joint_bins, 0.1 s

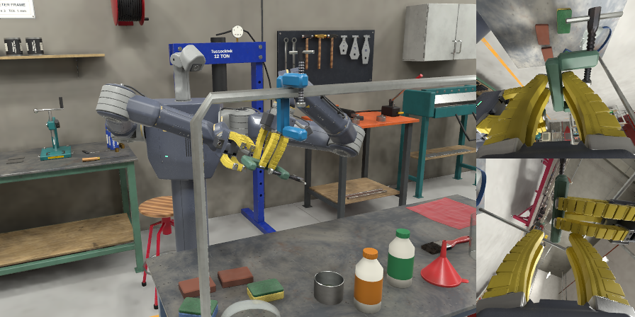R joints 111 -10 -104 115 59 -118 43, 534 252 407, 92 38 -7, -8 37 93, 44. L joints 84 56 -49 107 -124 130 121, 542 307 386, 15 -35 -93, 92 40 -1, 21. Camera 1663 285 704, -97 -4 -26, -4 100 -3

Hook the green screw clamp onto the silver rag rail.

127 128 127 124 124 134 124 101 128 128 128 128 128 128 128 11
